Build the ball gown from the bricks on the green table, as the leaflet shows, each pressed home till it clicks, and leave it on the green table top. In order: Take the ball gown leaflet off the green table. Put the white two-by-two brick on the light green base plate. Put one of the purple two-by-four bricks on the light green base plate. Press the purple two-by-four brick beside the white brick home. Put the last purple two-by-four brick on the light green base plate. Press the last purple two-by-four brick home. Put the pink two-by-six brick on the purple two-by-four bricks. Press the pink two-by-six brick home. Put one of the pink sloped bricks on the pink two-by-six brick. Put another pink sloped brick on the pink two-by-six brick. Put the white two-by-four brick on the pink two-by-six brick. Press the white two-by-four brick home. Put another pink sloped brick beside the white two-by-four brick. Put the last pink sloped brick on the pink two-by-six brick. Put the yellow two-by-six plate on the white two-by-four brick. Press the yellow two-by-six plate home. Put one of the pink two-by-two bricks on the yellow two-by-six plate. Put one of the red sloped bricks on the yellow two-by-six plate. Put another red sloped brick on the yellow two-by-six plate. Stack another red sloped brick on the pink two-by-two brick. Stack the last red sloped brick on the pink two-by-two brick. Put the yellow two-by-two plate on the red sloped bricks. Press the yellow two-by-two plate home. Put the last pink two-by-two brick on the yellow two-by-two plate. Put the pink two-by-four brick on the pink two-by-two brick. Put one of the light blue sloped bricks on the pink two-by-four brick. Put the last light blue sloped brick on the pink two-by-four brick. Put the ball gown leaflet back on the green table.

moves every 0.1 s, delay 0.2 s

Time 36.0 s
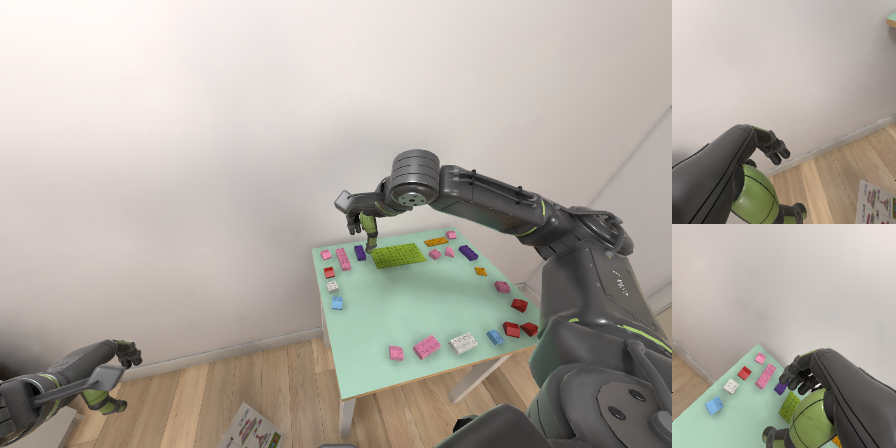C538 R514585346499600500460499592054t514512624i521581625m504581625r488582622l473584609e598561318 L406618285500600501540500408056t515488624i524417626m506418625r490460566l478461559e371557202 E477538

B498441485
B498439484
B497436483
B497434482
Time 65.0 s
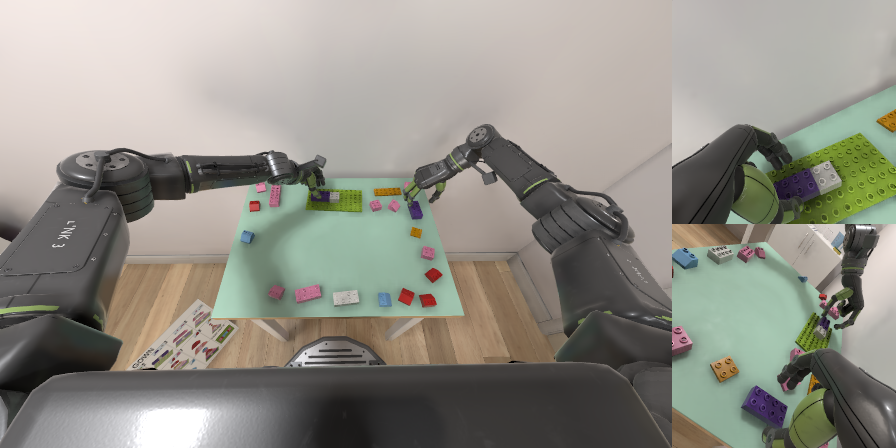C555 R566634367500600500400500492054t515512624i524581625m506581625r490540566l478539560e598576300 L486636382529596502495503400041t515481624i524426625m506425625r490459560l478460555e418560309 E499555

L503500508506499517500r500500504l500500502e527494508
L503501507505498515500
L501500504503499509500l500500501
hold
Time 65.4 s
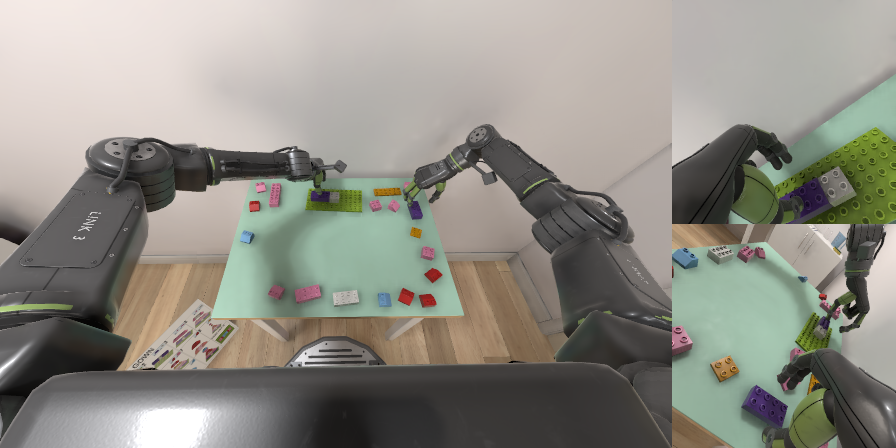C555 R565634367500600500400500492054t515512624i524581625m506581625r490540566l478539560e598576300 L486637386502599511496511401041t515481624i524426625m506425625r490460565l479461559e428558312 E499555

L498499499501500501500
hold
hold
hold
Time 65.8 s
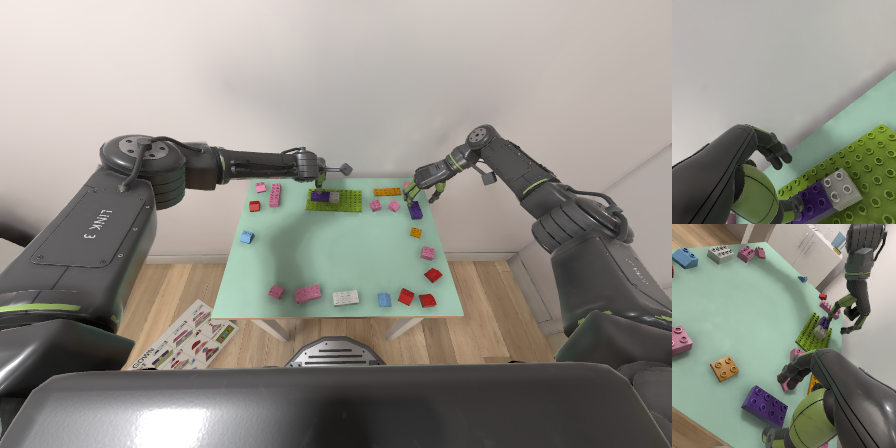C555 R566634367500600500400500492054t515512624i524581625m506581625r490540566l478539560e598576300 L486637386500599512496512401041t515481624i524426625m506425625r490460566l479461559e430558313 E499555

hold
L500500499
L499502499
L499504498
L499505498
L499505498
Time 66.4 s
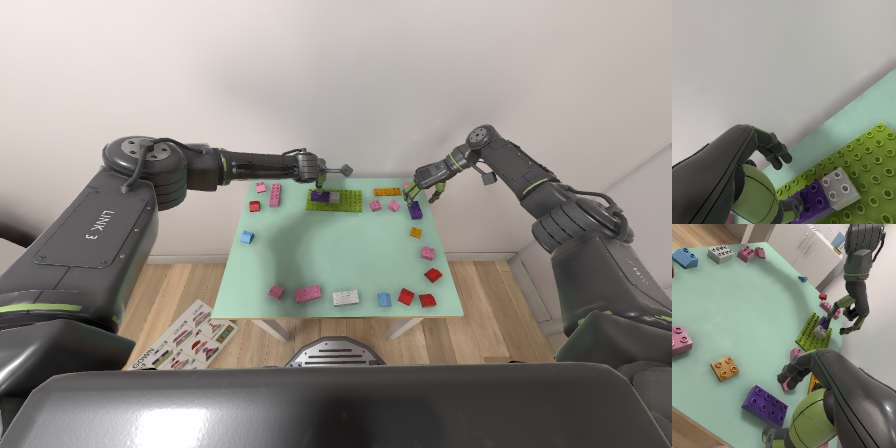C555 R565634367500600500400500492054t515512624i524581625m506581625r490540566l478539560e598576300 L486638386500599512496512401040t515481624i524426625m506425625r490460566l479461559e430559313 E499555

L498506497
L498508497
L498511498
L498513498
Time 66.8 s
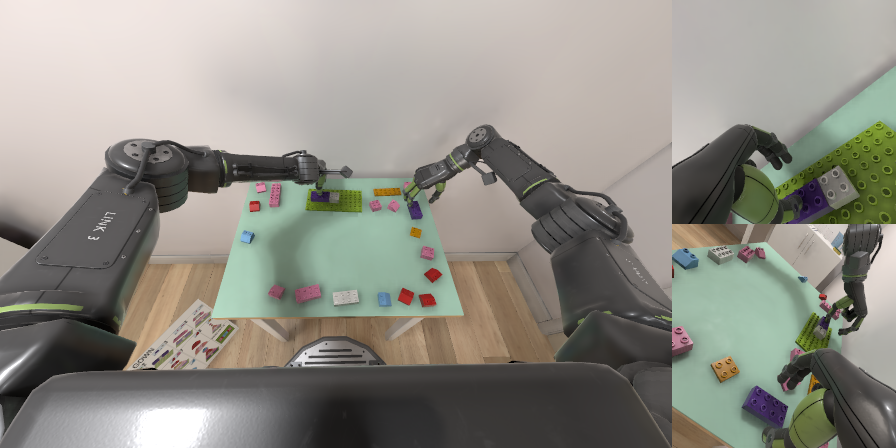C555 R565634367500600500400500492054t515512624i524581625m506581625r490540566l478539560e597576301 L486639387501599512496512401039t515479624i524426625m506425625r490460566l479461559e430560313 E499555

L497515497t501502501
L497516497t501502501
L497518497
L497519497t501505502
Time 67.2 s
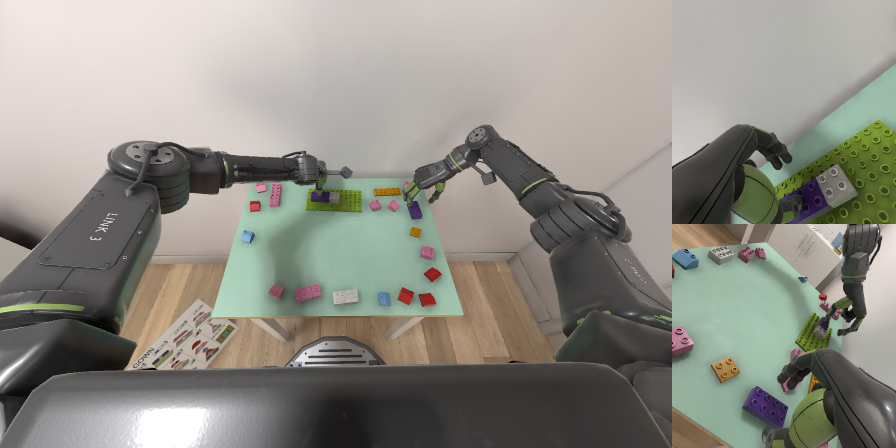C555 R565634368500600500400500492054t515512624i524581625m506581625r490540566l478539560e597576301 L486640387501599511496512401038t515478623i524426625m506425625r490460566l479461559e430561314 E499555

L496521496
L496523496t502506502
L496526496
L496528496t502508502
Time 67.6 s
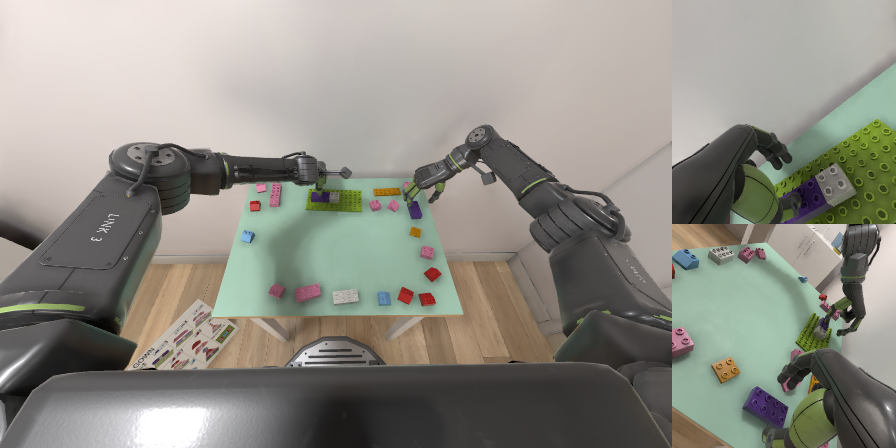C555 R565634368500600500400500492054t515512624i524581625m506581625r490540566l478539560e597576302 L486640387502599511495512401036t514477623i524426625m506425625r490460566l479461559e430561314 E499555

L499501502500500500500t502510502
hold
hold
Lt500499500
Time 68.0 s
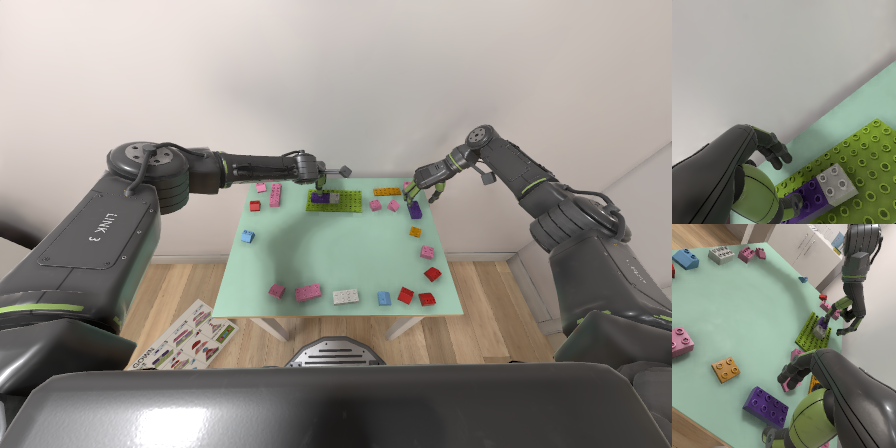C555 R565635367500600500400500492054t515512624i524581625m506581625r490540566l478539560e597576300 L486639387502599510495510401044t516484625i524426625m506425625r490460566l479461559e430561313 E499555

Lt500498500
Lt500498500
Lt500498500
hold
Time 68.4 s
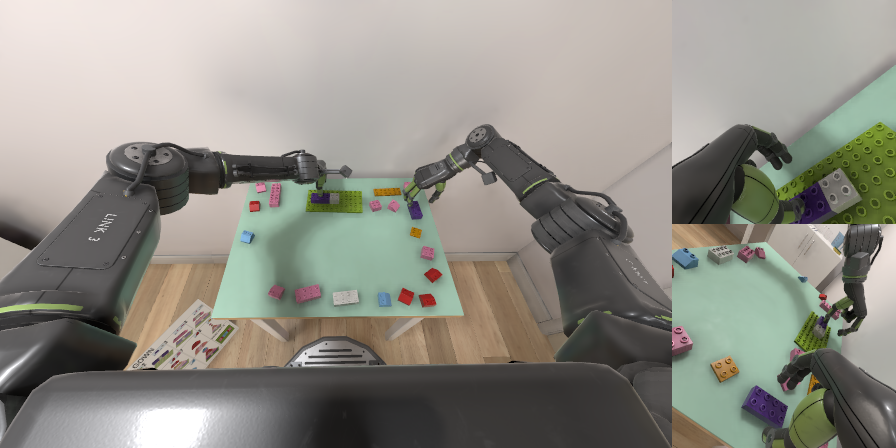C555 R566634367500600500400500492054t515512624i524581625m506581625r490540566l478539560e598576300 L486639387502599511495511401043t515483625i524426625m506425625r490460566l479461559e430561313 E499555

Lt500498500
Lt500497499
hold
Lt500497499
Lt500497500
R498503499t500505500i500495500m500495500 L497495499500498500500t500504500i500493500m500493500
R495512499 L493480499500494499500t500505500
R494520499t500505500i500495500m500495500 L488467499500487498500t500506500e492480500
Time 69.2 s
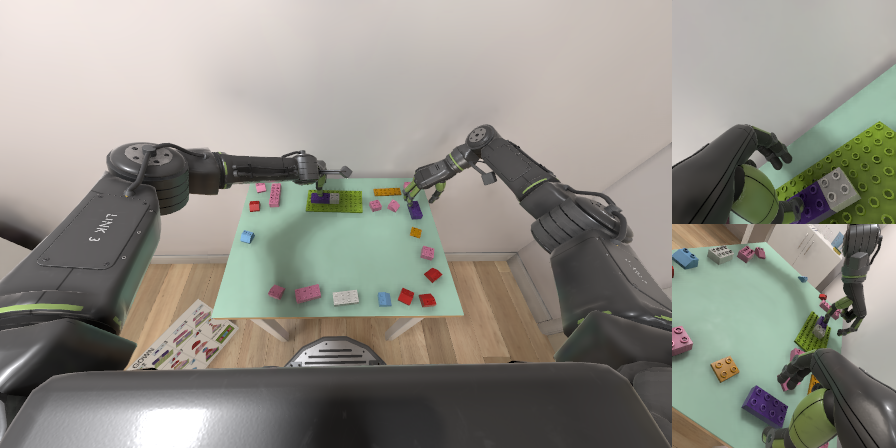C555 R565635367500600500400500492052t515513624i524580625m506580625r490540566l478539560e597576300 L486639386501599510497510401043t515482624i524424625m506424625r490460566l479461559e429561313 E499555

R496520499t500504500i500495500m500495500 L478468497499475497500e494482500
R499516498500501499500t500504500i500495500m500495500 L470476497499466496500e497490500
R499508498t500504500i500495500m500495500 L467484497499463495500e501494501
Rt500504500i500495500m500496500 L467488498499461495500
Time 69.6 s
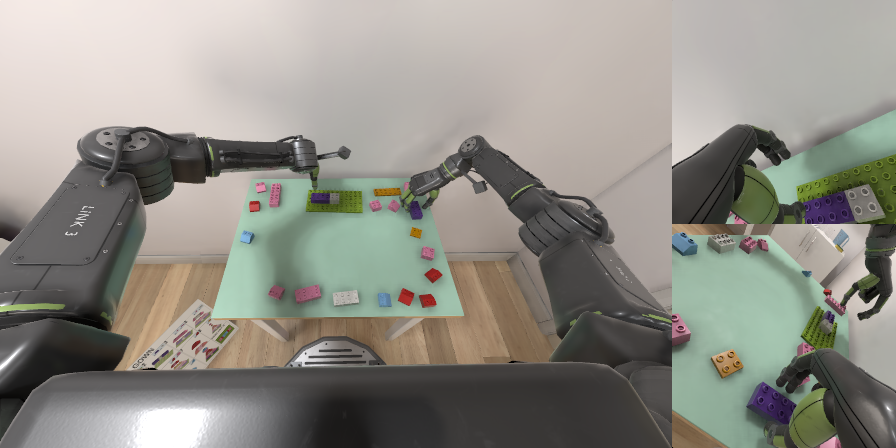C555 R564644367500600500400500492039t515519624i524573625m506573625r490540566l478539560e594580301 L477627386503599511531509405054t515487624i524419625m506418625r490460566l479461559e426554312 E499555

Rt500504500i500495500m500496500 L467490498500461495500
Rt500504500i500495500m500496500 L468491497501462495500
Rt500504500i500495500m500496500 L467491497501462495500
Rt499500500i499500500m500495500 L468491497502462496500e509500502
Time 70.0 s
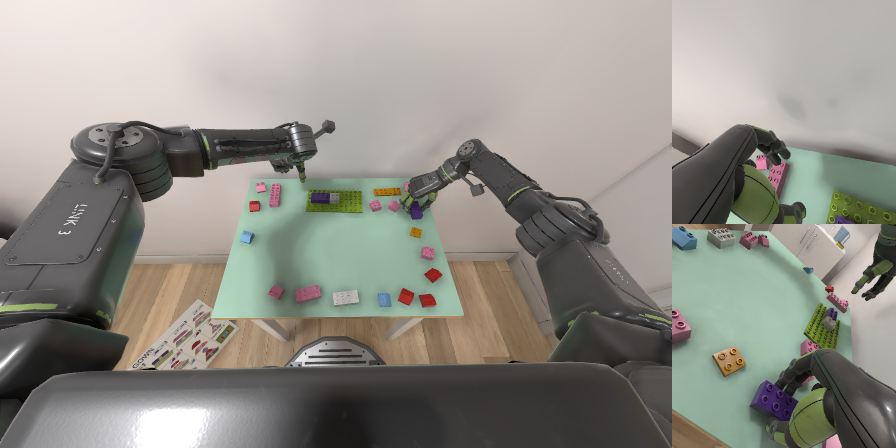C555 R564644367500600500400500492030t515523624i524568625m506568625r490540566l478539560e594580301 L463622385504599514579505438054t515487624i524419625m506418625r490460566l479461559e426554312 E499555

Rt500504499i500498499m500499499 L469492497503462497500
Rt501514497i499494498m500496498r500500498l501500498 L471494497503465497500
Rt502524493i499489497m500492496r500500497 L478502496502473498500
Rt502527492i498487497m500489496r500500497l501500497 L485505498502483499500
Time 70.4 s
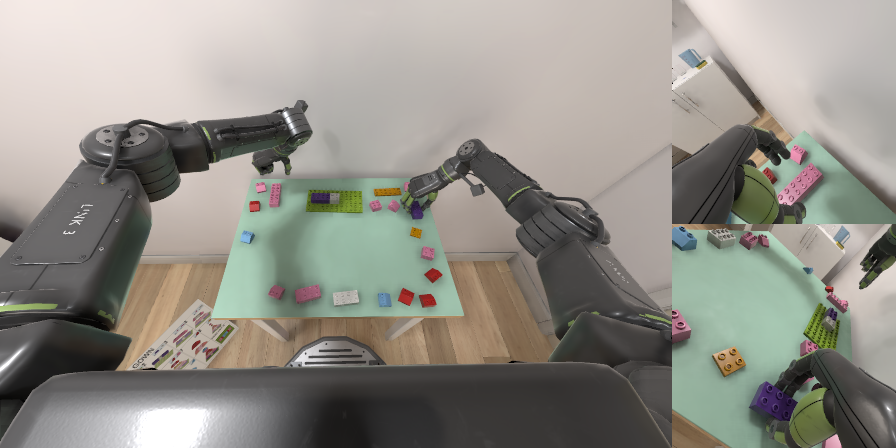C555 R564644367500600500400500493028t515523624i524566625m506567625r490540566l479539559e594580301 L449619384501598520600501490054t515487624i524419625m506418625r490460566l479461559e429555313 E499555

Ri498486496m500488496r500500497
Rr500500497l501500498 L498501499500498500500
Rr500500497l500500498
Rt503525492r500500497l500500498
